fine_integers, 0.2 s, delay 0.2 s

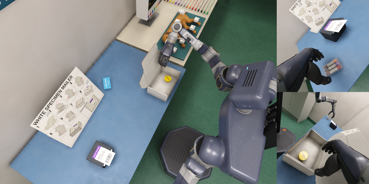R 471 -318 966, 0 10 -99, -3 99 10, 71, tips 15 4 125, 21 89 125, 4 90 125, -13 89 122, -27 92 108. L 421 604 875, -1 0 -100, -94 33 1, 71, tips 15 -4 124, 21 -90 125, 4 -90 125, -12 -90 122, -28 -92 108. Base. Camera 279 459 1923, 23 -42 -88, -88 -47 0
47087,-31839,96565,455,-31365,-1614,7056,1461,373,12488,2085,8904,12542,373,8954,12531,-1273,8944,12177,-2712,9164,10834,42143,60450,87497,18103,-25618,-63,7101,1537,-379,12444,2087,-8963,12535,396,-8998,12546,-1233,-9040,12167,-2761,-9213,10820,0,0,0

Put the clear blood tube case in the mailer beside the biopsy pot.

47255,-31644,96542,462,-31353,-1604,7033,1467,380,12490,2074,8968,12594,376,8959,12528,-1270,9031,12164,-2706,9120,10814,42301,60580,87343,18097,-25607,-74,7124,1539,-369,12443,2083,-8982,12534,399,-9017,12548,-1231,-9059,12167,-2763,-9223,10823,-26,-39,-1
